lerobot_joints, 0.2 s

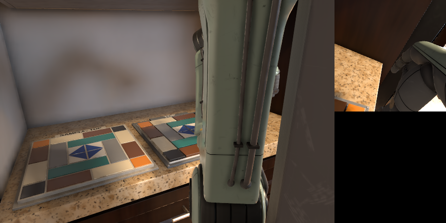R joints 28 -4 141 -44 -97 50, 358 -315 154, 16 -31 -94, -13 -95 29, 61, tips 19 2 149, 19 111 150, 8 52 90, -13 48 80. Torso joints 724. Base. Camera -129 171 341, 88 -36 -32, -39 -92 -3
{"j1.pos": 28.1, "j2.pos": -4.4, "j3.pos": 140.9, "j4.pos": -44.4, "j5.pos": -97.0, "j6.pos": 49.9, "grip.pos": 53, "thumb_x.pos": 19.4, "thumb_y.pos": 1.6, "thumb_z.pos": 148.9, "index_x.pos": 19.4, "index_y.pos": 110.5, "index_z.pos": 149.9, "middle_x.pos": 8.3, "middle_y.pos": 52.0, "middle_z.pos": 89.7, "ring_x.pos": -13.4, "ring_y.pos": 48.4, "ring_z.pos": 79.6, "t1.pos": 723.8, "forward.pos": 0.0, "left.pos": 0.0, "turn_left.pos": 0.0}

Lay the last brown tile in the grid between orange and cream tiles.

{"done": true}
